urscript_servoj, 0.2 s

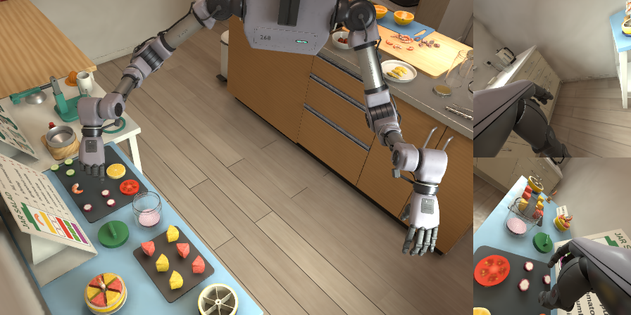R joints 4 49 88 57 -57 -30, 490 -558 122, 3 -17 -99, 92 38 -3, 29, tips 15 15 124, 23 76 125, 5 44 74, -11 40 67, -27 38 60. L joints 23 24 89 24 -75 0, 592 425 175, 0 0 -100, -100 0 0, 96, tips 15 12 123, 26 -105 124, 5 -106 125, -16 -106 122, -40 -102 103. Torso joints 693. Base. Camera 1335 -2 1144, -70 -8 -71, -15 99 4
servoj([0.0721, 0.8625, 1.5314, 0.9964, -1.0003, -0.5168]) # right
rq_move(177) # right
set_thumb([0.015, 0.015, 0.124]) # right
set_index([0.023, 0.076, 0.125]) # right
set_middle([0.005, 0.044, 0.074]) # right
set_ring([-0.011, 0.040, 0.067]) # right
set_little([-0.027, 0.038, 0.060]) # right
servoj([0.4069, 0.4182, 1.5521, 0.4214, -1.3147, -0.0075]) # left
rq_move(0) # left
set_thumb([0.015, 0.012, 0.123]) # left
set_index([0.026, -0.105, 0.124]) # left
set_middle([0.005, -0.106, 0.125]) # left
set_ring([-0.016, -0.106, 0.122]) # left
set_little([-0.040, -0.102, 0.103]) # left
set_torso([0.693])
set_base([0.000, 0.000, 0.0000])

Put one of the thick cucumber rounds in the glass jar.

servoj([-0.0180, 0.9144, 1.4919, 0.9311, -0.8540, -0.3968]) # right
rq_move(186) # right
set_thumb([0.015, 0.018, 0.124]) # right
set_index([0.023, 0.073, 0.125]) # right
set_ring([-0.011, 0.040, 0.066]) # right
set_little([-0.027, 0.038, 0.059]) # right
servoj([0.4073, 0.4174, 1.5521, 0.4192, -1.3151, -0.0079]) # left
set_base([0.000, 0.000, -0.0001])
